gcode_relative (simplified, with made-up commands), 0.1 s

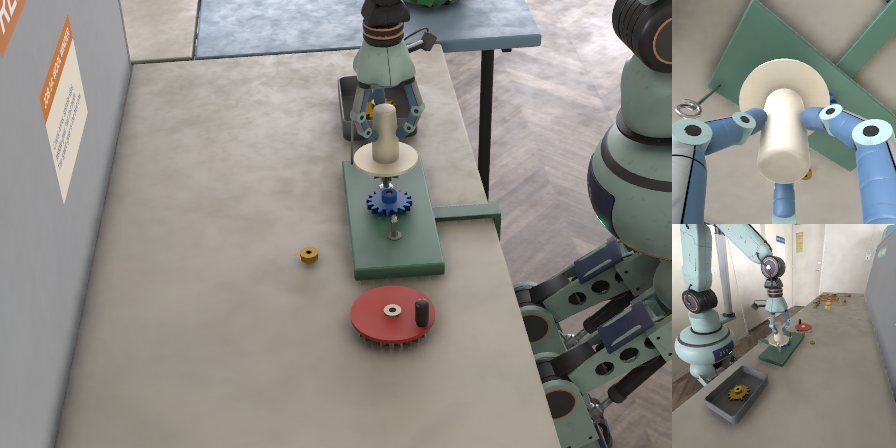R 392 55 133, 1 0 -100, -11 99 0, 32, tips 0 -24 146, 21 12 146, -21 12 146. Base. Camera 505 1533 1004, -2 -82 -58, -100 5 -5

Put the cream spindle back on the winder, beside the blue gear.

G91 G1 X0.1 Y0.0 Z-2.9 A0.0 B0.0 C0.0 S17.8
